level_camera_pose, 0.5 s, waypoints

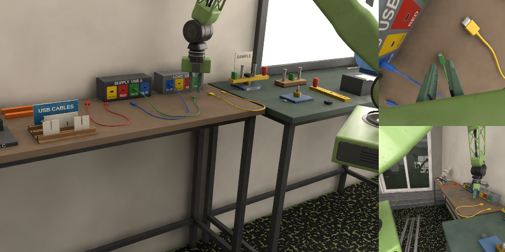R 45 467 1627, 0 100 0, 100 0 2, 21. Base. Camera 490, 2 35 94, 100 -5 0
R511617657500600500600500502021 B500500500

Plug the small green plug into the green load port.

R511624657500600500600500502021
